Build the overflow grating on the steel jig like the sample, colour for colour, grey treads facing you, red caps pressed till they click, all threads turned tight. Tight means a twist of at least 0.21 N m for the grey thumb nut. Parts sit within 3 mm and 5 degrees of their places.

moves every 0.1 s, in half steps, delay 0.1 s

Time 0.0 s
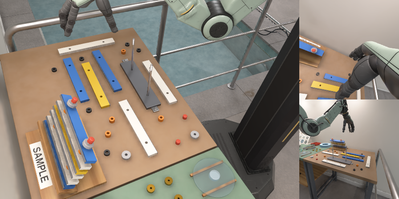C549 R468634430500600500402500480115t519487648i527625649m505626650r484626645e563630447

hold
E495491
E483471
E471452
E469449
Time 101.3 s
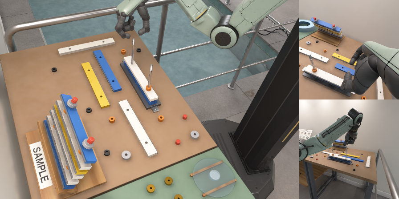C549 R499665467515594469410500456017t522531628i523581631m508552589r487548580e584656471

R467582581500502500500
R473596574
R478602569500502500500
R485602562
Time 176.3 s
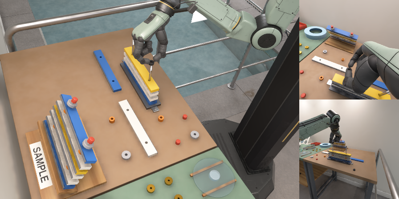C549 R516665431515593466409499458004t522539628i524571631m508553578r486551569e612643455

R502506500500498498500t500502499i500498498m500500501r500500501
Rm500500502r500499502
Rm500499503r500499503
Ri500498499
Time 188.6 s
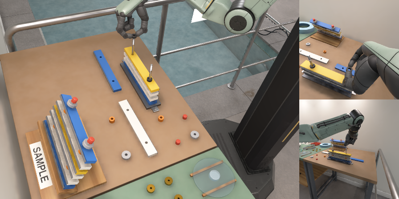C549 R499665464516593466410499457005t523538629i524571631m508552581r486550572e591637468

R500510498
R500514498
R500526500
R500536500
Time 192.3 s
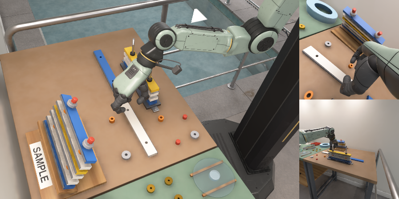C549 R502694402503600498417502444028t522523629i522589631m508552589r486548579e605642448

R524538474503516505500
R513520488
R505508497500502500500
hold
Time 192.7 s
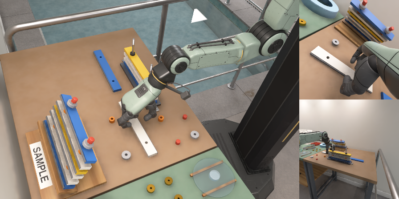C549 R507703396500600500411500454028t522523629i522589631m508552589r486548579e611643447

hold
R500508500
R500518500
R500524500
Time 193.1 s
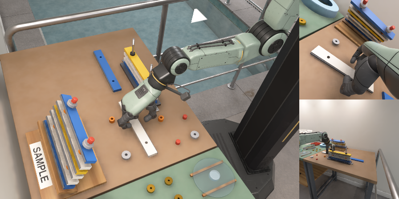C549 R507704396500600500411500454028t522523629i522589631m508552589r486548579e611643447

R498526500
R500522502500502500500
R500514502
R502508500
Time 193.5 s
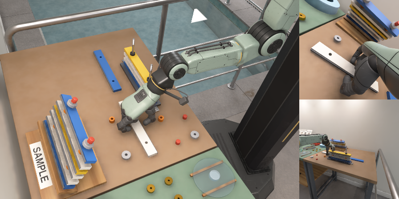C549 R506709396500600500411500455028t522523629i522589630m508552589r486548579e610643447

R502508500500500500500
hold
hold
Rt500502500i500499501
Rt500505500i500496501
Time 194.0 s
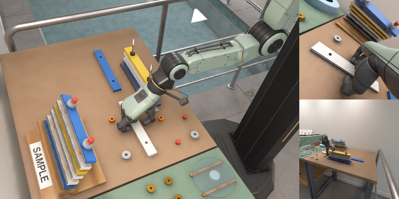C549 R506709396499600499411499455028t522523628i522588630m508552589r486548579e610643447

hold
Rt500504500i500496501
Rt500503500i500496501
Ri500496501
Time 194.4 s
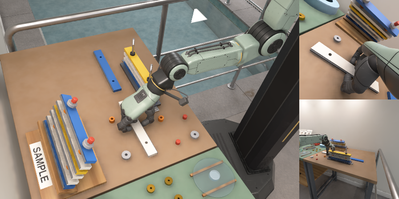C549 R506709396499600499411499455021t522528629i523584630m508552589r486548579e610643447

Rt500503500i500496501
Rt500498500i500500501
Rt500500499i500499500m500500499r500500499
Rt501503499i501497499m500500496r500500497
Rt501505499i501495499r500500496
Rm500500496
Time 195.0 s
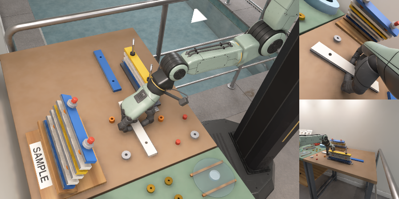C549 R506709396499600500411499455018t522530628i523581629m508552588r486548578e610643447

Rt500505499i500495499m500500496r500500497
Rm500500496r500500497
Ri500494499m500500496r500500497
R502502502m500500496r500501497
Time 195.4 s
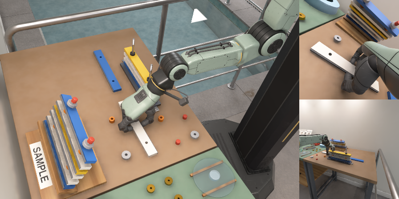C549 R506709396500600500411500455016t522531628i523580629m508552582r487548574e610643447

R502494502
R501482504i501494499m500500497r500501497
R500458512
R500436522i501494498m500501498r500501497
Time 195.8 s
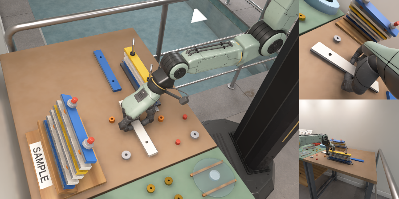C549 R507708396500600500411500455016t522531629i523580630m508553578r486549571e611643447

R497416534
R497406546500502500500
R498402553m500501499r500501499
R501402557500502498500
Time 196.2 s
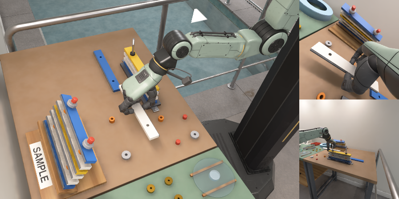C549 R506693402499600500411499455017t522531629i523580630m508553576r486550568e612643449

R502404562
R503410568
R505424578
R506440591
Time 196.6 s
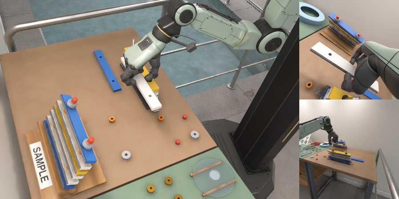C549 R507670417499600499410499457017t522531629i523580630m508554576r486551567e611643451

R504462601
R504480603
R502498590
R500510569
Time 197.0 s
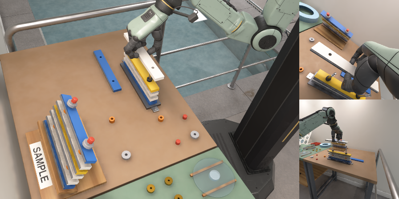C549 R508661435499600499410499456017t522531629i523580630m508554576r486551567e610643454

R500512541
R498510518
R499506506
hold
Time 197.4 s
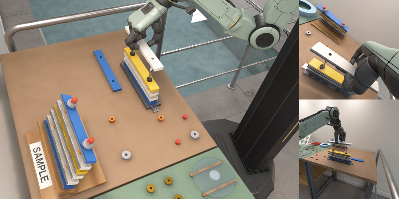C549 R508663448500600499410500456017t522531629i523580630m508554576r486551567e610643455

hold
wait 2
R500502500
R500508500500502500500
R500512500
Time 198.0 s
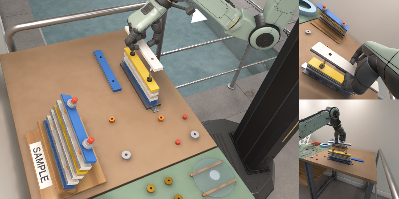C549 R508664449500600500410500456017t522531629i523580630m508554576r486551567e610643455

R500514500
R500514500
R502514500
R502512500
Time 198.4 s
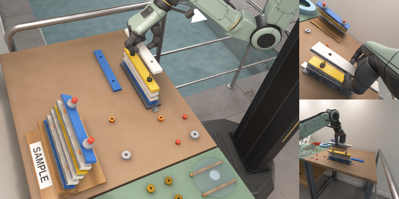C549 R508667449500600500410500457017t522531629i523580630m508554576r486551567e611643455

R500508500
hold
hold
hold
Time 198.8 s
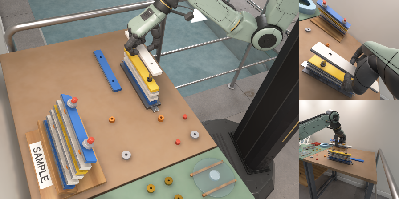C549 R508669449500600500410500457017t522531629i523580630m508554576r486551567e612643455

R500506500
R500512500
R502518500
R500522500
R500520500
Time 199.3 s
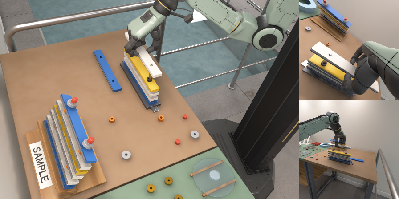C549 R508671449500600500410500457017t522531629i523580630m508554576r486551567e613643455

R500514498
R500506500
hold
hold
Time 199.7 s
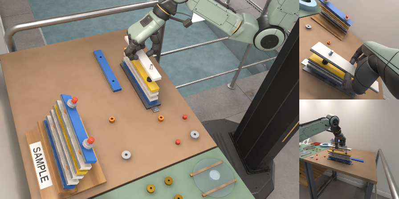C549 R508675448500600500410500457017t522531629i523580630m508554576r486551567e614643455

hold
R500506500
R500514498
R500522498
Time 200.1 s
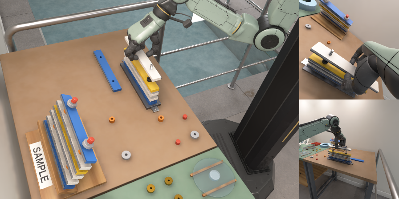C549 R508676449500600500410500457017t522531629i523580630m508554576r486551567e614643455

R500526500
R502528500
R502526500
R500520500
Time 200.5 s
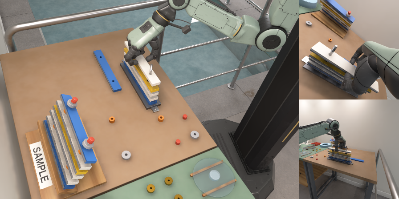C549 R508682448500600500410500457017t522531629i523580630m508554576r486551567e616643454

R500512500
hold
R500502500
hold
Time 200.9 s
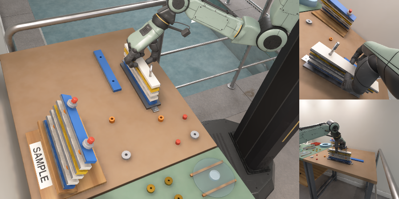C549 R508684448500600500410500457017t522531629i523580630m508554576r486551567e617643454

hold
Rt500503499i501495498
R500500500t500501500i500498500
Rt500499500i500501500
R500498500
R500492500500502500500t500499500i500501500
R502484498500506500500t500499500
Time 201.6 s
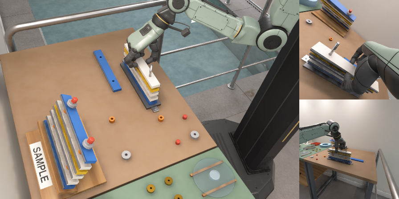C549 R508684448500600500410500457019t522530629i523582631m508554576r486551567e617643454

R507470495500516500500t500496500i500503499
R513460495498530500500i499504500m500500501r500500501
R523464488496544499500m500499506r500498506
R529470486496552499500m500499507r500497508
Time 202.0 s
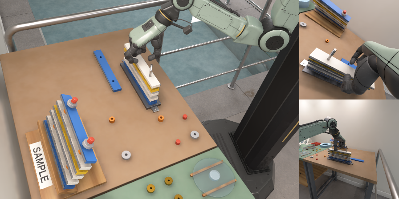C549 R509678448500600499405500469023t522527629i523584630m508554576r486551567e619644454

R532478482494554499500i500501500m500500507r500497508
R535486477492554498500m500500507r500499506
R538492473492554500500m500499506r500500504
R539500471494552501500m500499505r500501503
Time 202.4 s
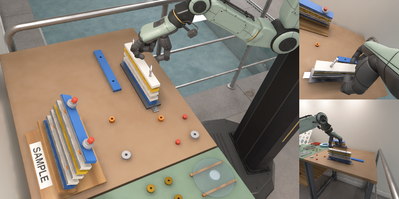C549 R517672443499600494400500510025t522526629i522586630m508553585r487548577e629644453

R539506469491550502500
R539512467491548502500r500500501
R538518465491546504500
R534524462491546504500
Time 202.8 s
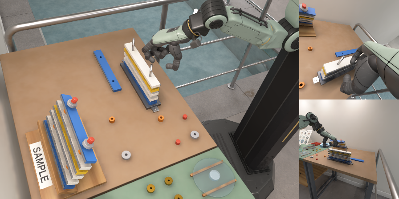C549 R525673437494599490412500547024t522526629i522586630m508552589r487549580e636643457

R535528460491546504500
R529534457491544506500
R526540454493544507500
R524542452493544507500
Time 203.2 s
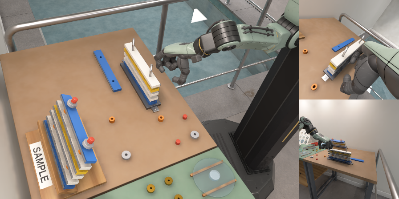C549 R532679428484598487433499575024t522526629i522586630m508552590r487548580e636643460

R514546450492546509500
R507554444494550509500
R501556443494550509500
R493554445496548507500
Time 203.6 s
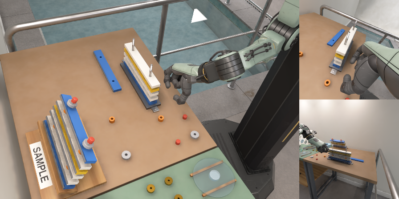C549 R535690417472596490464499593024t522526629i522586630m508552590r487548580e627644455

R484552450496546507500
R482544456497542505500
R482534466499534504500
R486520479500522502500
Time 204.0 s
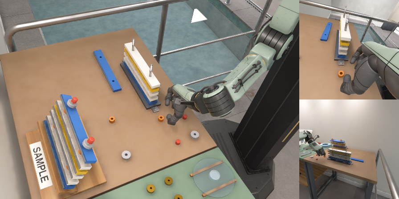C549 R532701406464593500499500600024t522526629i522586630m508552590r487548580e614642440

R494508491
hold
hold
hold
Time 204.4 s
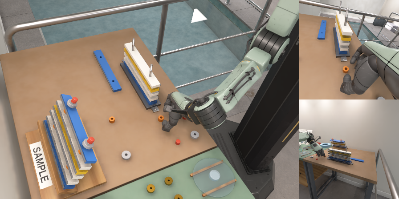C549 R530704403463593504509500600024t522526629i522586630m508552590r487548580e609641435

hold
R493506503t500502500i500498500
R486514507t500505500i500495500
R486522507t500503499i500498499m500500499r500500499
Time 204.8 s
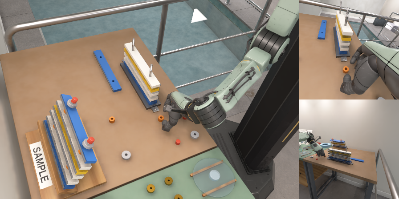C549 R530704404463593503509500600024t522526629i522586630m508552590r487548580e609641435

R487526505t500500499i500499500m499500500r501500500
R493522503t500501500i500499500r500500501
R498516502t500499500i500497500r500500499
Ri500499500r499500500
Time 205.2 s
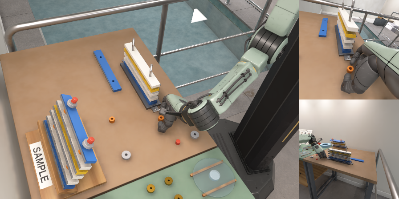C549 R527709405463593504509500600020t522529628i523583630m508552589r487548580e607640434

Rt500499501
R500506500t500502500i500499500m501500499r500500499
R500506500500500500500t500505500i500497499m501500496r500500497
Rt500505499i501495499r500500496
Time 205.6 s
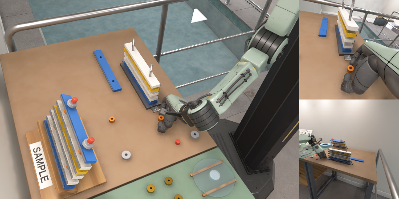C549 R527709405463593503509500600018t522530628i523582630m508552589r486548579e607640434

Rm500500496r500500496
Rt500503500m500500496r500500497
Rt500503501i500498500m500500496r500500497
Ri500498500m500500496r500501497
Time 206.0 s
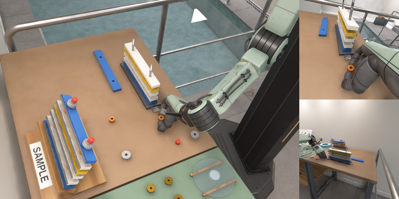C549 R527710405463593503509500600011t523534627i524577629m508552584r486548574e607640434

Rt499502500i500498500m500500496r500501497
Rt499503500i500498500m500500496r500501497
Ri500498500m500500497r500501497
Ri500498500m500501498r500501497
